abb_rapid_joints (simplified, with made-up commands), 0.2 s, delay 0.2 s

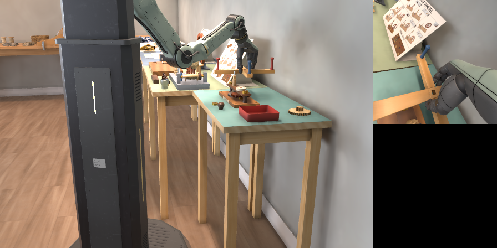R joints 38 33 85 5 -83 -7, 645 -396 934, -1 1 -100, 87 -50 -1, 48, tips 20 23 148, 29 90 150, 9 90 149, -13 52 67. Torso joints 639. Base. Camera -1243 -601 1216, 92 25 -29, 26 -97 -1
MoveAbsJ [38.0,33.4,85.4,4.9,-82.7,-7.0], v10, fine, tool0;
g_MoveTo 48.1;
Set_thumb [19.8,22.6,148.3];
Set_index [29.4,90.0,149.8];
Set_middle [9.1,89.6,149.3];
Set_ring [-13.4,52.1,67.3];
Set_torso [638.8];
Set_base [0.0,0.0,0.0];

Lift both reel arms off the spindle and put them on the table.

MoveAbsJ [36.2,39.2,63.5,-1.1,-65.9,1.9], v500, fine, tool0;
g_MoveTo 33.4;
Set_thumb [22.4,52.7,140.5];
Set_index [29.1,74.0,146.9];
Set_middle [7.6,73.7,144.7];
Set_ring [-13.4,52.2,67.3];
